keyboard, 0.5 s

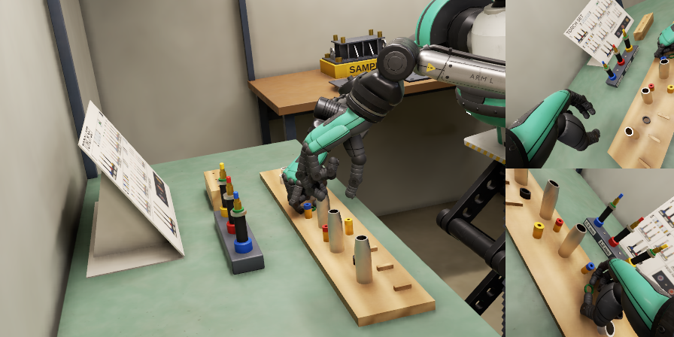R 61 524 1204, 1 100 0, -79 0 -62, 7, tips 18 31 106, 18 62 107, 6 44 69, -10 40 61, -21 40 55. L 84 341 853, 0 100 0, 95 0 -31, 29, tips 15 -25 124, 24 -68 125, 6 -68 125, -10 -40 66, -21 -39 59. Base. Camera 519, -4 32 95, 99 12 0

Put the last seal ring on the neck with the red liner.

R> r24 s1 x7 middle 0 1 -4 ring 0 1 -3 little 0 1 -1
